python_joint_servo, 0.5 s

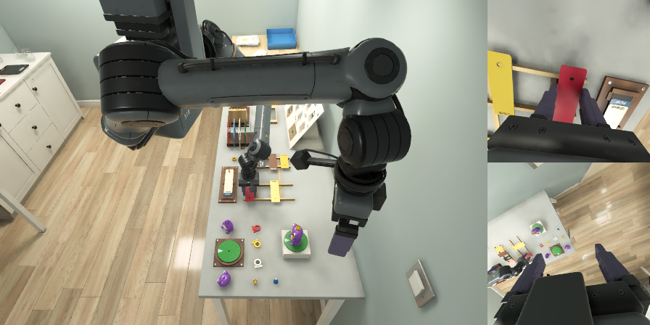R joints 142 32 -143 76 -83 45 116, 541 -374 659, 0 0 -100, 0 -100 0, 94. L joints 39 29 -105 94 -47 -46 -111, 216 114 39, 0 0 -100, -96 -27 -1, 41. Torso joints 742. Base. Camera 468 -675 1109, -23 66 -72, 96 28 -5
right.servo_j([2.476, 0.552, -2.504, 1.329, -1.453, 0.790, 2.031])
right.gripper.move(0.094)
left.servo_j([0.677, 0.504, -1.832, 1.648, -0.822, -0.810, -1.940])
left.gripper.move(0.041)
torso.move(0.742)
base.move(0.000, 0.000, 0.000)

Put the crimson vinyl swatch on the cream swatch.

left.servo_j([0.486, 0.650, -1.619, 1.810, -0.866, -0.959, -1.292])
left.gripper.move(0.037)
